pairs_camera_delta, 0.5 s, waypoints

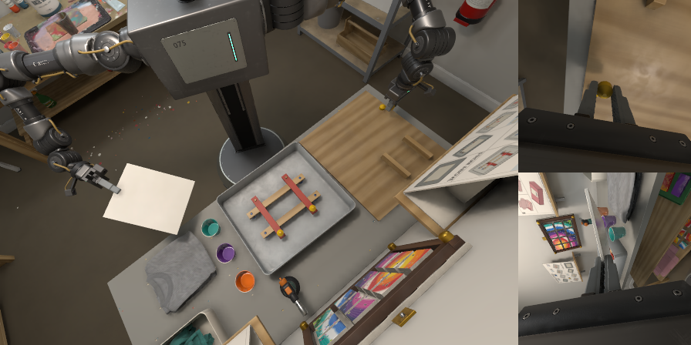R -504 64 826, 87 50 1, -18 29 94, 3. L 537 -270 943, 14 37 92, -79 60 -13, 23. Base. Camera 915, -14 -37 -92

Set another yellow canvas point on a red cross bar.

R: position x=+0 y=+1 z=+0 rotation rx=+0.0 ry=+0.2 rz=-0.1 grip=-3 | L: position x=-157 y=+99 z=-44 rotation rx=+0.3 ry=-0.1 rz=+0.1 grip=-23 | base forward=+0 left=+0 turn_left=+0.0
